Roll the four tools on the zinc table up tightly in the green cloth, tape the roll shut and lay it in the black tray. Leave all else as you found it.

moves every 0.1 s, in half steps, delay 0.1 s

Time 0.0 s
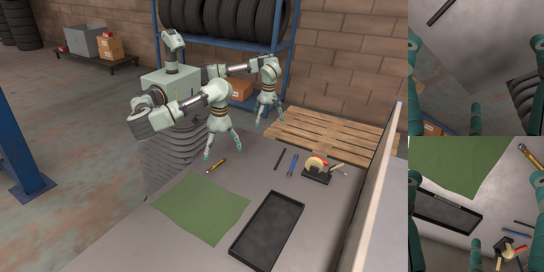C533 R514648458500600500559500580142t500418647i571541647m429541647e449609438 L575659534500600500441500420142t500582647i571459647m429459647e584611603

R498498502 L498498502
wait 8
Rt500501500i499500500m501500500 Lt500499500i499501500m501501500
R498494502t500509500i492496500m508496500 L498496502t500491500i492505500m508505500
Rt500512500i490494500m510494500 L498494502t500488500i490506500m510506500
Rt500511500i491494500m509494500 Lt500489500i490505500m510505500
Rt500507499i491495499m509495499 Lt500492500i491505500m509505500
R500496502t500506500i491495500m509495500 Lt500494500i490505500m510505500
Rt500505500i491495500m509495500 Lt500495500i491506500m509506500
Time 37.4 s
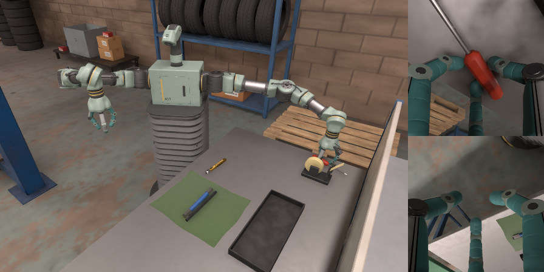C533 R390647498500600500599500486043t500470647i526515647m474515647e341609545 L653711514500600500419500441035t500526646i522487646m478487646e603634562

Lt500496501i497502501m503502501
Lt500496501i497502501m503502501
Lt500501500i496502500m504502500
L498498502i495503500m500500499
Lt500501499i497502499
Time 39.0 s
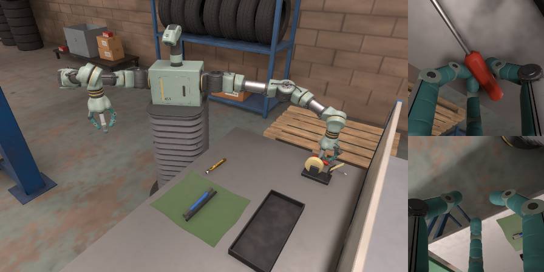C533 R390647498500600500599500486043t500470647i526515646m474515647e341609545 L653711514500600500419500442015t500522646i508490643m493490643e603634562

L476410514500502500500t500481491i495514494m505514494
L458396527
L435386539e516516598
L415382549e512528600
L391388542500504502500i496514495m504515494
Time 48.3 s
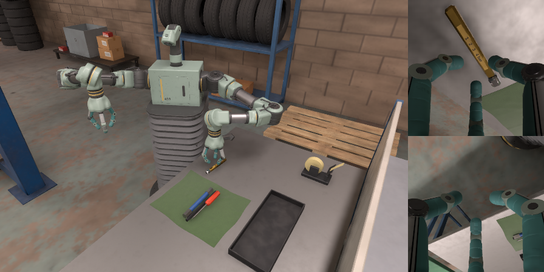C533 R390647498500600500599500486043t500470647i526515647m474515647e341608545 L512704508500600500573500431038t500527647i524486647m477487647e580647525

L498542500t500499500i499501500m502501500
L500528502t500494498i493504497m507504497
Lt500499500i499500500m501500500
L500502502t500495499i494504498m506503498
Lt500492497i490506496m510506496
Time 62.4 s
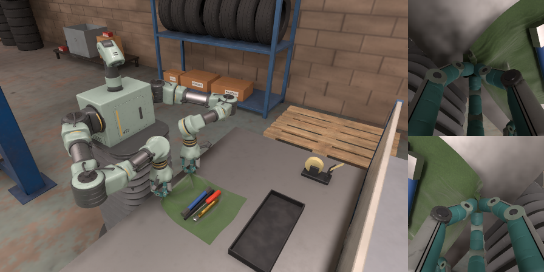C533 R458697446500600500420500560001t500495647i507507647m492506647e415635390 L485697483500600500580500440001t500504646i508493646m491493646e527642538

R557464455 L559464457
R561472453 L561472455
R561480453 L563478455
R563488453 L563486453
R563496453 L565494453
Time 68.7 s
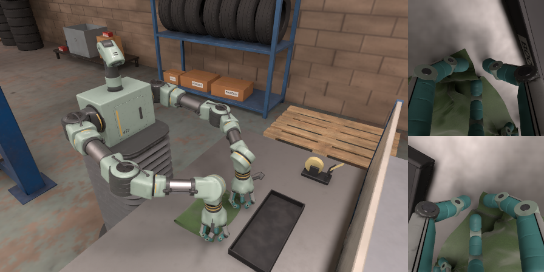C533 R510711404506600497421507560021t500484647i517509646m482510646e437639406 L539711442505600496580493440023t500518646i517490646m481490646e517642513

R496506508t500505500i497499501m503499501 L490504502t500495500i497501501m503501501
R496506508t500506500i497499501m504499501 L490504500t500495500i497501501m503501501
R496506510t500505500i497499501m504499501 L490506500t500495500i497501501m504500501
R496506510t500505500i497499501m504499501 L490506500t500495500i497501501m504500501
Rt500506500i497499501m504499501 Lt500495500i497501501m504501501
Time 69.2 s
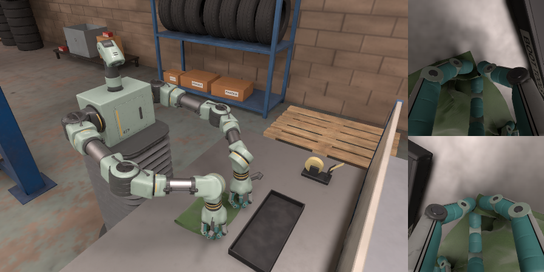C533 R510711405506600496421507560008t500491647i511506646m487506646e437639406 L537711442506600496580493440010t500510647i512494646m486493646e517642513

Rt500505500i497498501m504499501 L494506502t500495500i497501501m504501501
Rt500507499i496498500m505499500 Lt500495500i496502501m504501501
Rt500502499i495497500m501501500 Lt500495500i496502500m505501500
Rt500515491i484491490m517492490 L498506504t500494499i495502500m503500500
R496506504t500527482i471484477m530484477 L496504504t500497499i495503500m501499500
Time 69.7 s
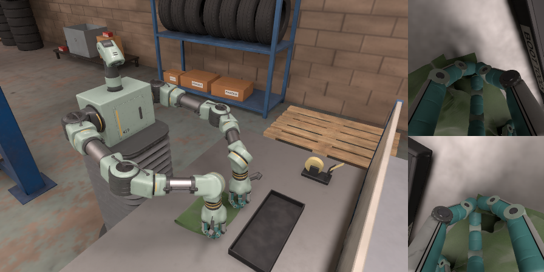C533 R510710406506600496421507560003t500493649i509505648m489505647e437639406 L537711442506600495580493440001t500505648i507496647m489495647e517642513

R492486508498498500500t500535473i463479463m538479463 L490486508500500498500i495503499
R486464514496500498500 L484466510i494504499
R484442516496500496500i466478465m537479464 L478444512498500496500t500483491i483510489m517509490e514476520
R482434518496500494500 L478434512496500496500t500472481i470518473m530517476e514472520
R484452514 L482448510t500464472i462522457m539522462e508484512
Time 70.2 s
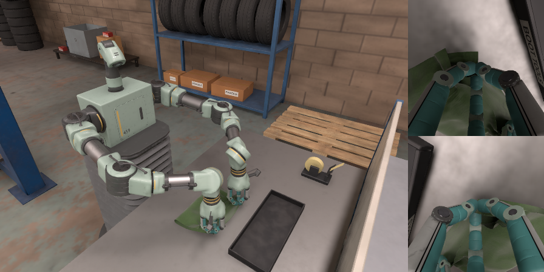C533 R508705408507600495421509560000t500496647i506506646m491504646e435636403 L535705443507600495580491440000t500505648i506496649m490495647e519640515

R490474508 Li462523458m538522463e502490502
Lt500466473
Li463523459
Lm537522464
hold
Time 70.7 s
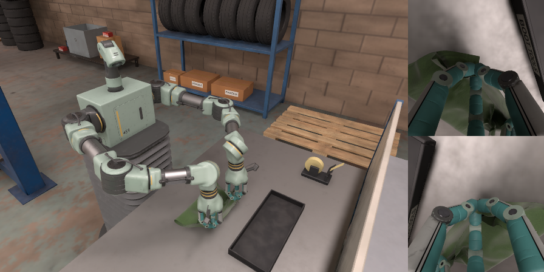C533 R507701409508599494421510560000t500496647i506505646m491504646e432633402 L533701444508600494579490440000t500503647i505496648m491494647e520637518

hold
R498496502
hold
hold
hold
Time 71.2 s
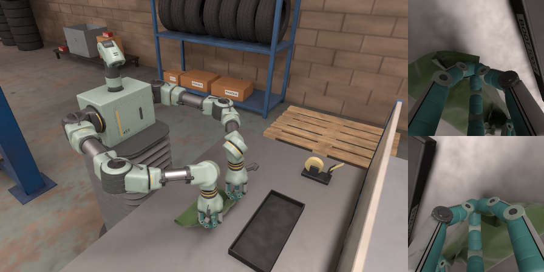C533 R507701409508599494421510560000t500496647i507505646m491503646e433633402 L533701444508600494579490440000t500503647i505496648m491494647e520637518

hold
hold
hold
hold
hold
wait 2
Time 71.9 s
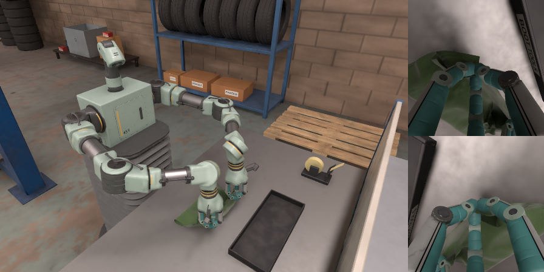C533 R507701409508599494421510560000t500496647i507505646m491503646e433633402 L533701444508600494579490440000t500503647i505496648m491494647e520637518

hold
hold
hold
hold
hold
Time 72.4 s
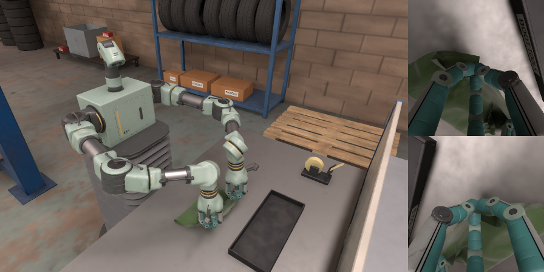C533 R507701409508599494421510560000t500496647i507505646m491503646e433633402 L533701444508600494579490440000t500503647i505496648m491494647e520637518

hold
hold
hold
hold
hold
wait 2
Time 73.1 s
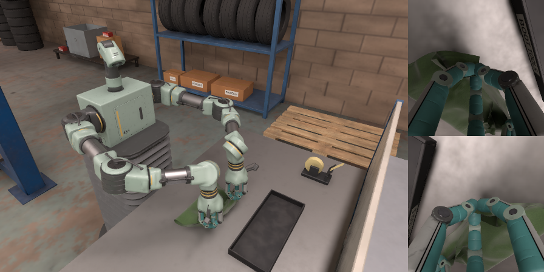C533 R507701409508599494421510560000t500496647i507505646m491503646e433633402 L533701444508600494579490440000t500503647i505496648m491494647e520637518

hold
hold
hold
hold
hold
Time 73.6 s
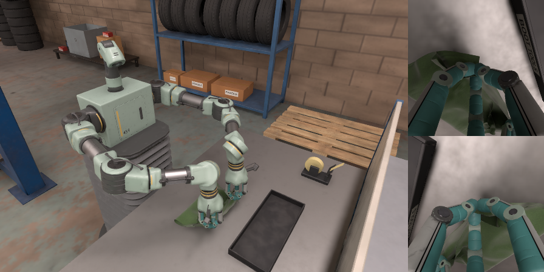C533 R507701409508599494421510560000t500496647i507505646m491503646e433633402 L533701444508600494579490440000t500503647i505496648m491494647e520637518

hold
hold
hold
hold
hold
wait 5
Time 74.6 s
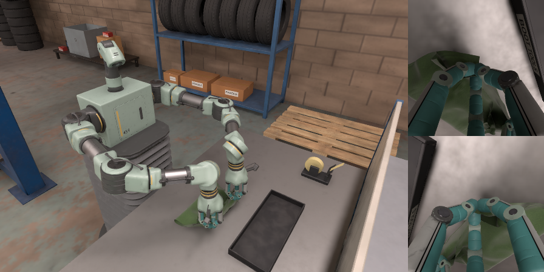C533 R507701409508599494420510560000t500496647i507505646m491503646e433633402 L533701444508600494579490440000t500503647i505496648m491494647e520637518

hold
hold
hold
hold
hold
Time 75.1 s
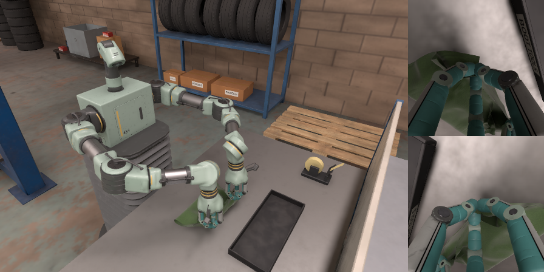C533 R507701409508599494421510560000t500496647i507506646m491503646e433633402 L533701444508600494579490440000t500503647i505496648m491494647e520637518

hold
hold
hold
hold
hold
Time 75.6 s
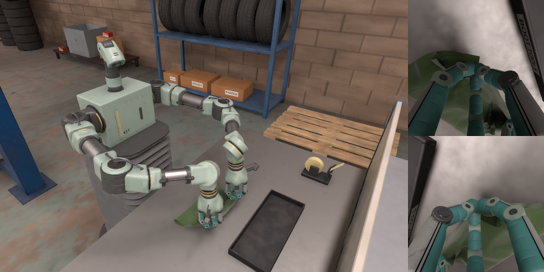C533 R507701409508599494421510560000t500496647i507506646m491503646e433633402 L533701444508600494579490440000t500503647i505496648m491494647e520637518

hold
hold
hold
hold
hold
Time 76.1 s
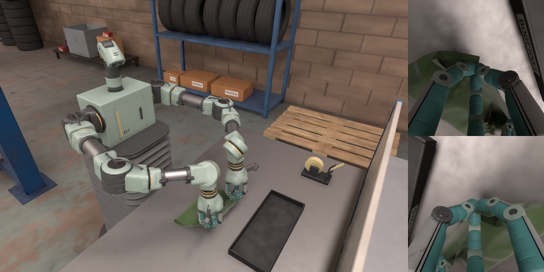C533 R507701409508599494421510560000t500496647i506506646m491503646e433633402 L533701444508600494579490440000t500503647i505496648m491494647e520637518

hold
hold
hold
hold
hold
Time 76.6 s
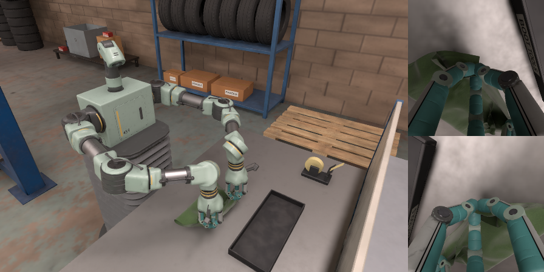C533 R507701409508599494420510560000t500496647i506506646m491503646e433633402 L533701444508600494579490440000t500503647i505496648m491494647e520637518

hold
hold
hold
hold
hold
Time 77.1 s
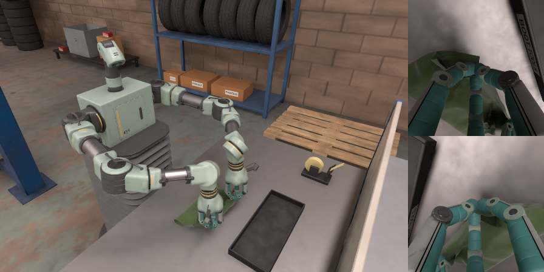C533 R507701409508599494421510560000t500496647i506506646m491503646e433633402 L533701444508600494579490440000t500503647i505496648m491494647e520637518

hold
hold
hold
hold
hold
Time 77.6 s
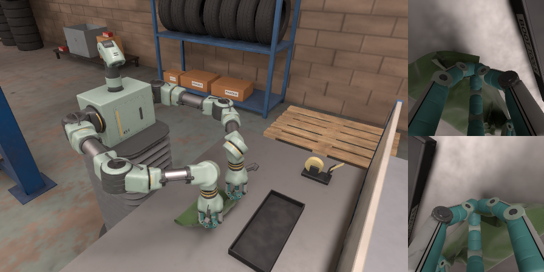C533 R507701409508599494420510560000t500496647i506506646m491503646e433633402 L533701444508600494579490440000t500503647i505496648m491494647e520637518

hold
hold
hold
hold
hold
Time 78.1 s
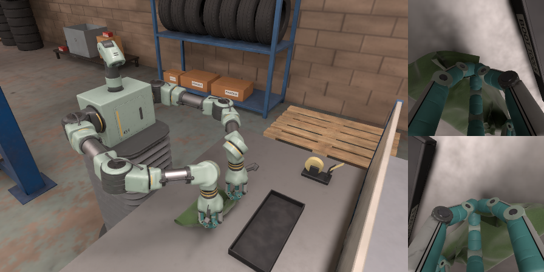C533 R507701409508599494420510560000t500496647i506506646m491503646e433633402 L533701444508600494579490440000t500503647i505496648m491494647e520637518

hold
hold
hold
hold
R482484512498500496500 L482484512498500496500
R466472525496500492500 L464472525494500492500
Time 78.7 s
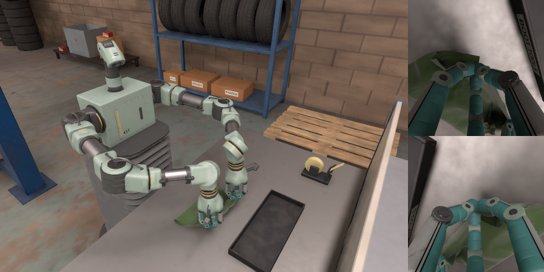C533 R507701409508599494420510560000t500496647i506506646m491503646e433633402 L533701444508600494579490440000t500503647i505496648m491494647e520637518

R447466539492500488500 L447468539492500488500
R437472549490500486500 L437472549490500486500
R431484553488500486500 L433484553490500484500
R431494551488500484500 L431492553488500484500
R431504551490500486500 L431504551488500484500
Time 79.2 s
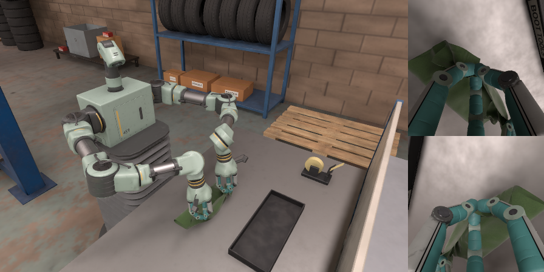C533 R498696416516598488422520559000t500496647i506506646m491503646e424630395 L524696451516598488578480441000t500503647i505496648m491494647e525635527

R431512551490500484500 L431512551488500486500
R433518551490500486500 L433518549490500486500
R435522547490500486500 L437522549490500486500
R445524541492500488500 L445526541492500488500
R455528533494500492500 L455528535494500490500
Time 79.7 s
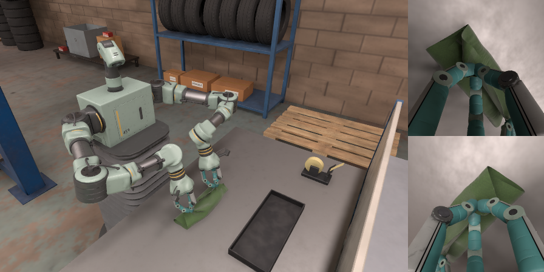C533 R484699426527594480425534557000t500496647i506506646m490503646e417632391 L510699461527594480575467443000t500503647i505496648m491494647e527637535

R464530529494500492500 L464530527496500492500t500467474
R470530525 L468530523496500494500e498510496
R478520518496500496500 L478522516e498504496
R486510510
hold
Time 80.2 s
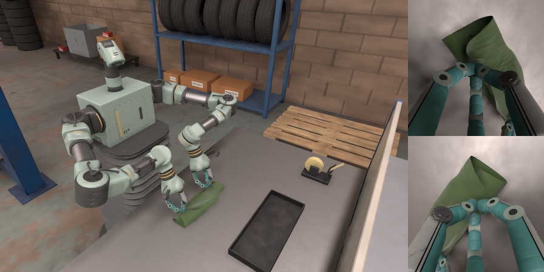C533 R477705432532592476427540555000t500496647i506506646m490503646e417636391 L503705466532592476573460445000t500503647i505495648m491495647e527640535

hold
hold
hold
hold
hold
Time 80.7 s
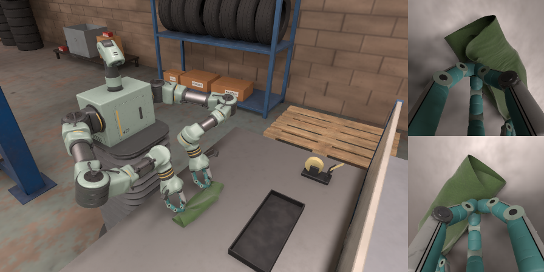C533 R476705432532592476427540555000t500496647i506506646m490503646e417636391 L502705467532592476573460445000t500503647i505495648m490495647e527640535

hold
hold
hold
hold
hold
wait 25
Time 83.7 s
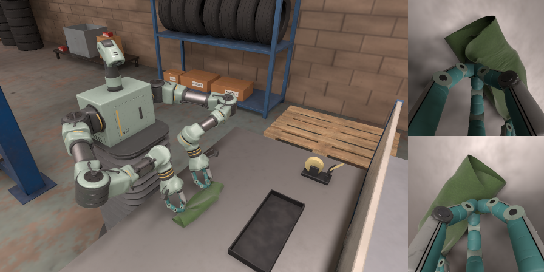C533 R476705432532592476427540555000t500496647i506506646m490502646e417636391 L502705467532592476573460445000t500503647i504494648m490496647e527640535

hold
hold
hold
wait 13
R494498502504500506500 L496500506504500504500
R490500502508500510500t500526480i471481473m532485472 L494500510508500510500t500474480i469521468m533516471
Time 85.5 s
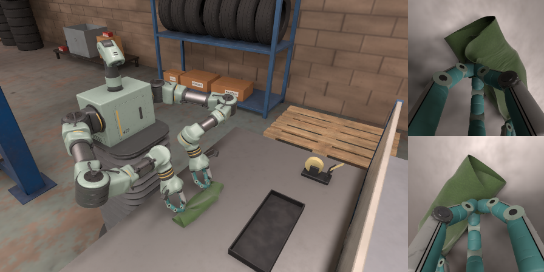C533 R476705432532592476427540555000t500496647i506506646m490502646e417636391 L502705467532592476573460445000t500502647i504494648m490497647e527640535

R486500504512500516500t500506492i490491490m514495489 L492500514510500516500t500495493i489510487m515506489
R484500504512500516500t500486498i510503499m494507499 L490498514512500518500t500516500i511497498m495494499
R484498506512500518500t500481500i516507502m489511501 L490498514512500518500t500520500i517494499m490490500
R484496506512500518500t500480502i518509504m489513503 L490498514512500516500t500522501i519492501m489488501
R484496506512500518500t500490501i510505502m492507502 L490498514512500516500t500510501i510495502m492494502
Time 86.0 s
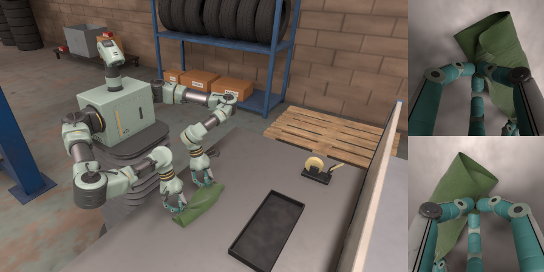C533 R473706433523596483423529557014t500484645i512507644m486506645e415636390 L501706469523596483576471442013t500515646i512493645m486493645e527640536

R484498504512500516500t500498501i503502501m497502501 L490498514512500518500t500502500i503498501m497498501
R484498504512500516500t500502500 L490498512512500518500
R484494504512500516500i499500500m501499500 L490496512512500518500t500499500
R486478506508500512500m501499500 L490478512
R486458504t500496500i503502500m497502500 L494458512t500504500i503498500m497499500
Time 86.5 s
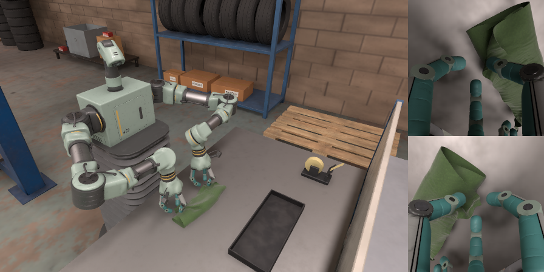C533 R470706434511599492421514559033t500476647i521512647m479513647e415636390 L499706472511599492579486440033t500524646i521488647m479487647e527640537

R480440492500500500500t500487500i510506500m489506500 L508438520
R468432475496500494500t500482500i516509500m484509500 L529430532
R453430451494500490500 L555426543m499499500
R443430431490500488500 L573424553
R439428419490500486500 L583424559
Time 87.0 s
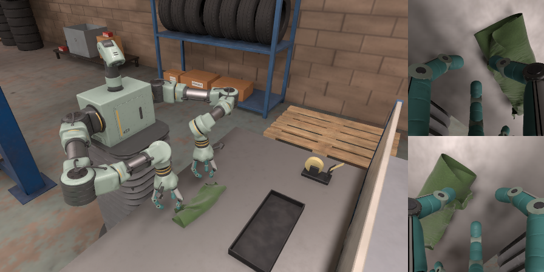C533 R465695431511599492421514559064t500459647i535520647m466520647e408629387 L502695477509599493579489440040t500528646i524486647m476486647e529633543

R439430417488500486500 L587424561
R445438427490500486500 L589424560
R453448441492500490500 L587424559
R469468463 L579432553
R484482482498500498500 L567442545
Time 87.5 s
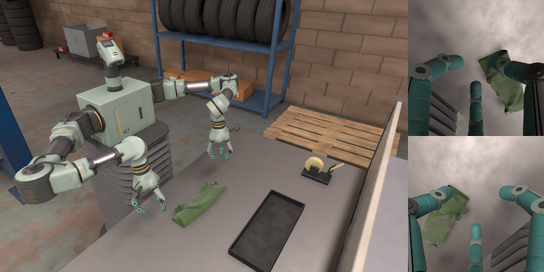C533 R454682414521597485423526558070t500457647i538522647m463521647e385621382 L520679489508599493579489440040t500528646i524486647m476486647e530622562

R496494496 L543464529
L520480516
L504494506502500500500
hold
hold
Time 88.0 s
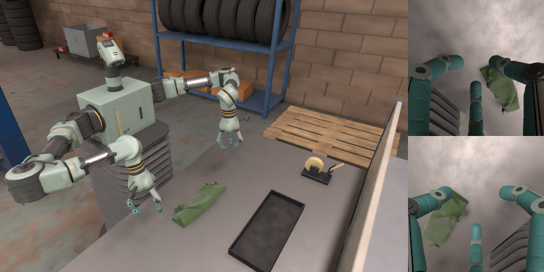C533 R452680412522596484423527558070t500457647i538522647m463521647e381621381 L530672495508599493579489440040t500528646i524486647m476486647e529618569

hold
B499501497
B497504491
B495507482
B494510475
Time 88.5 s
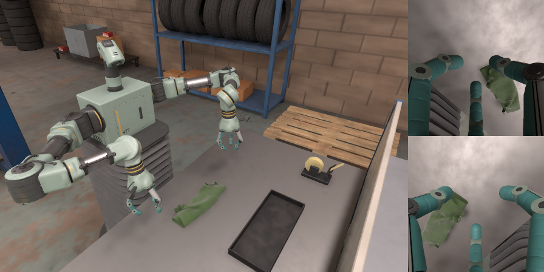C533 R451680412522596484423527558070t500457647i538522647m463521647e380620382 L529672494508599494579490439040t500528646i524486647m476486647e529618568

L498496504 B492512468
B490515461
B488518454
B487521448
B485523442
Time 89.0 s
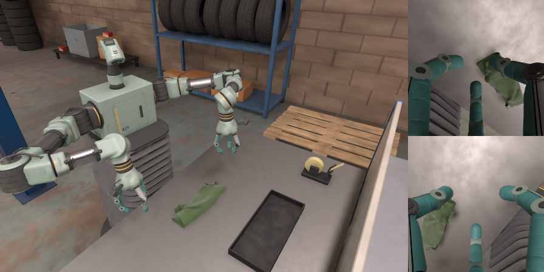C533 R438680414520596482431527567070t500457647i538522647m463521647e365620393 L526672486507599493571490431040t500528646i524486647m476486647e534618560

B484525436
B483527430
B482529425
B481531421
B480532418
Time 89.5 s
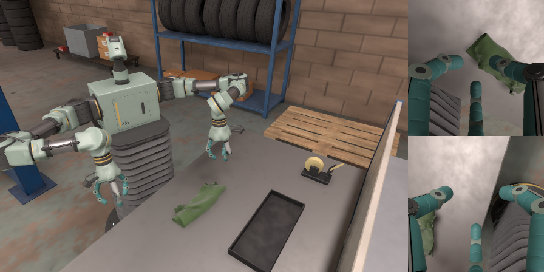C533 R415680423515596478448527581070t500457647i538522647m463521647e339620419 L516672474506599492554490416040t500528646i524486647m476486647e542618543

B479534415
B478535412
B478536410
B478536408
B478537408
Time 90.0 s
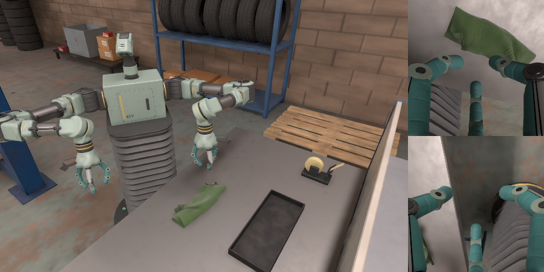C533 R389680442508596474474527593070t500457647i538522647m463521647e314621460 L500672461503599490527490404040t500528646i524486647m476486647e545618520

B478537407
B478537408
B479536409
B479535411
B479534413
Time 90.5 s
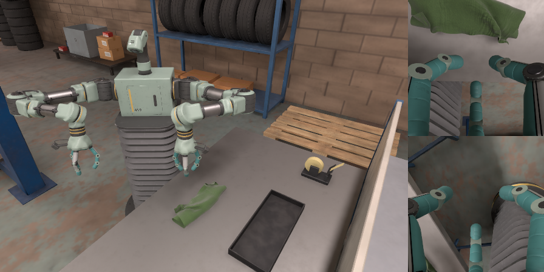C533 R368680470499596473504527596070t500457647i538522647m463521647e303621511 L480672453500599490496490401040t500528646i524486647m476486647e541618495

B479533416
B480532419
B482531423
B483529428
B484526434
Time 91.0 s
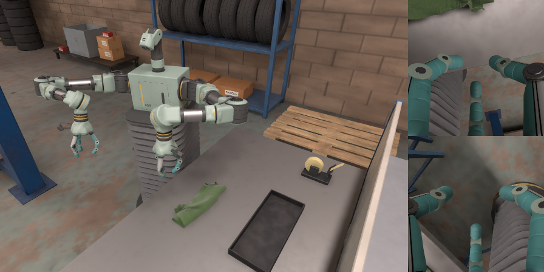C533 R358680500492596474531527591070t500457647i538522647m463521647e307621557 L460672451497599490467490406040t500528646i524486647m476486647e530618474

B484524439
B486522444
B487519450
B489516457
B491514465
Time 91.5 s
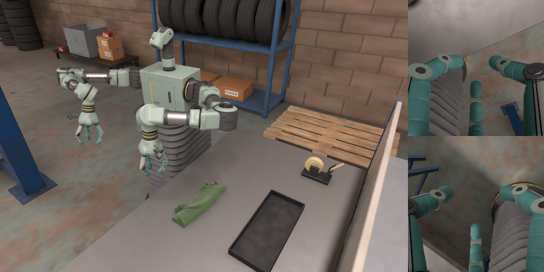C533 R356680522486596477550527583070t500457647i538522647m463521647e318621589 L446672454495599491449490415040t500528646i524486647m476486647e519618461

B493511472
B495508479
B496505486
hold
hold
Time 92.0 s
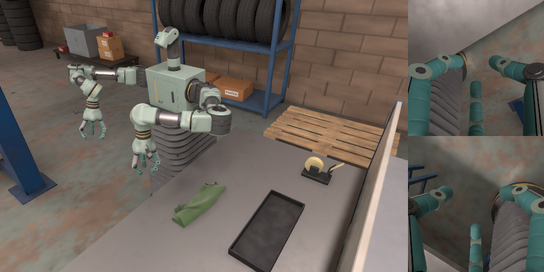C533 R357680532484596478557527578070t500457647i538522647m463521647e325621602 L440672455494599492441490420040t500528646i524486647m476486647e513618457

hold
hold
L534496505502480500500
L570492509502458500500
L618488512504428502500
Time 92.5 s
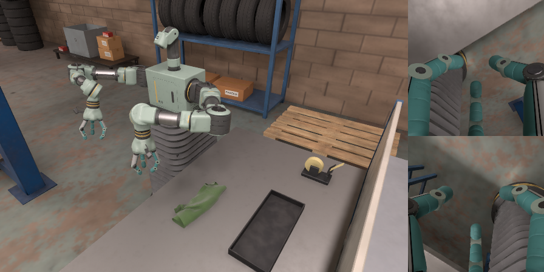C533 R356680533484596478557527578070t500457647i538522647m463521647e325620603 L440672456494600492442490419040t500528646i524486647m476486647e514618457

L648486515506410502500
L666486517508398502500
L672488519506394502500
L672492519504392500500
L674494519502392498500
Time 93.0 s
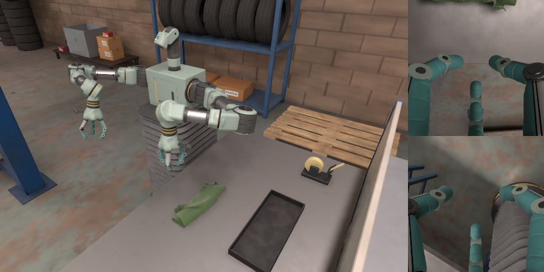C533 R357680533484596478557527577070t500457647i538522647m463521647e325620603 L469670458497600493500493400040t500528646i524486647m476486647e541621464

L674496519502392498500
L674496519502392496500
L672498519502390496500
L672498519502390496500
L672498519500392498500
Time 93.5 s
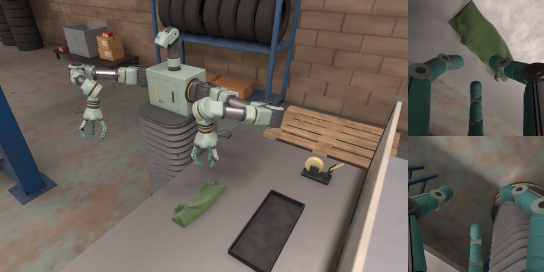C533 R357680533484596478557527577070t500457647i538522647m463521647e325621603 L506669462503600495571494430040t500528646i524486647m476486647e570628484

L672498519500392498500
Re500502498 L674498519500392496500e572502631
Re500502498 L674498519498392494500e560474631
L674496519496392492500e548454629
L672494519492392492500
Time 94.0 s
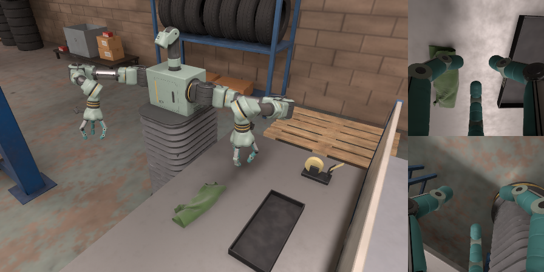C533 R357680532484596478557527578070t500457647i538522647m463521647e325621603 L543670465506600500600494502040t500528646i524486647m476486647e588631512

L672494519490392490500e524470600
L672496519490392490500e517482588
L674498519490394490500e511482570
L672498519490394490500e507484554
L674498519490394490500
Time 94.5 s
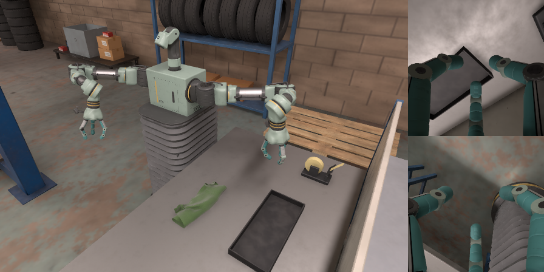C533 R357680532484596478557527578070t500457647i538522647m463521647e325621603 L579670469512599501568491573040t500528646i524486647m476486647e594625534

L670498519492394490500e500484516
L664500519490398490500e500488498
L652504517490404490500
L638506516490412490500
L628510514490420490500e495502468
